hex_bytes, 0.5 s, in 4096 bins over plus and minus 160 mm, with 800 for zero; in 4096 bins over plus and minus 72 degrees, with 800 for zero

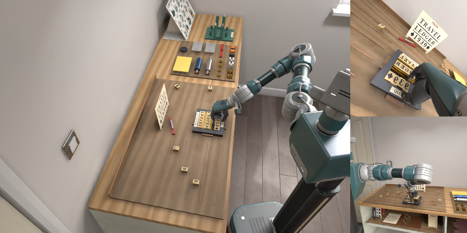R 212 1122 958, 0 100 -1, -97 0 22, 20, tips 15 22 124, 15 71 125, 7 44 72, -10 41 61, -22 40 56. Base. Camera 2030, -2 75 66, 100 2 0

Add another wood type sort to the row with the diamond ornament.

7C58127477FF80182AC9E8008008008008008007F47FE8128017FE8388057FF825800800800
